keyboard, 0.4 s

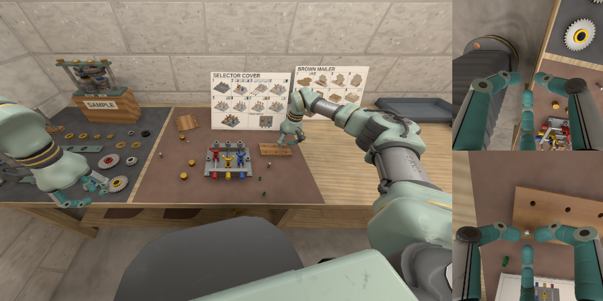R 294 523 547, 0 100 0, -94 0 35, 21, tips 0 -19 132, 16 9 132, -17 9 132. L -368 385 202, 0 100 0, -67 0 74, 23, tips 0 20 147, 17 -10 146, -17 -10 146. Base. Head -12 46. Camera 1376, 0 72 69, 100 0 0

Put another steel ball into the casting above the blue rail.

R> f10 x1
